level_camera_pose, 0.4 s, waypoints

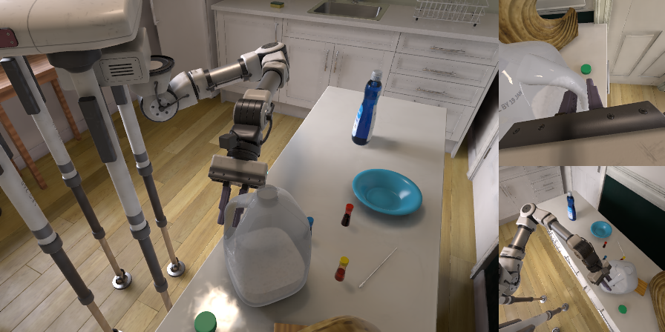R -46 471 409, -20 58 -79, -98 -6 20, 18. Camera 623, -1 63 77, 100 1 0
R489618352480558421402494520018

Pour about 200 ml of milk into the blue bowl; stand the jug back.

R488618352480559421402494520000
